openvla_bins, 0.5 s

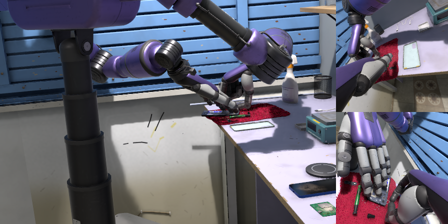R 306 -10 2023, 2 98 20, -91 -6 40, 0, tips 29 72 195, 31 99 198, 12 78 112, -17 74 101, -38 72 92. L 144 54 1841, 3 98 21, -77 15 -62, 52, tips 97 -182 130, 47 -251 169, 7 -269 178, -31 -254 171, -70 -215 149. Camera 526, -7 -97 -25

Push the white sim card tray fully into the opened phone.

128 130 128 128 129 128 0 128 128 128 128 128 128 128 128 128 128 128 128 128 128 128 128 128 128 128 128 128 76 128 128 128 128 128 128 128 128 128 128 128 128 128 128 128
